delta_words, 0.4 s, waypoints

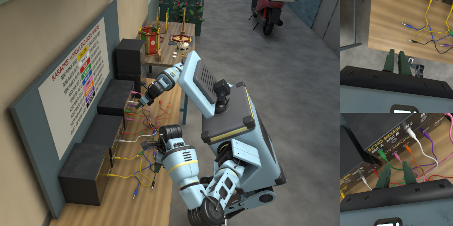R -153 973 1355, -55 78 29, 48 1 88, 30. L -19 876 765, -23 97 2, 9 0 100, 12. Base. Camera 1934, 2 60 80, 100 -4 0

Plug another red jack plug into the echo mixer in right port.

R right 62 down 2 away 131 cw 21 L right 0 B500500500
